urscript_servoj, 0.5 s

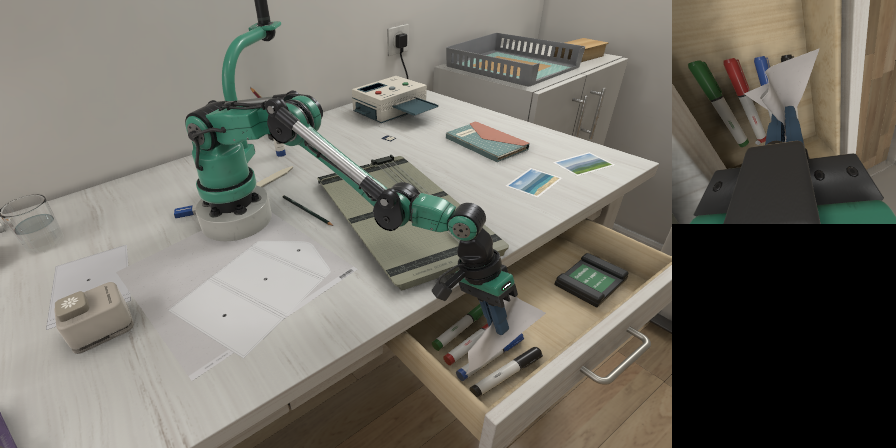R joints 21 79 122 0 70 -66, 494 -187 718, 32 -12 -94, 65 -69 31, 2. Camera 392 -654 1230, -22 79 -58, 97 21 -9
servoj([0.3606, 1.3826, 2.1242, -0.0042, 1.2204, -1.1449])
rq_move(247)

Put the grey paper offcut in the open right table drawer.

servoj([0.3606, 1.4373, 2.1393, -0.0044, 1.2214, -1.1446])
rq_move(119)
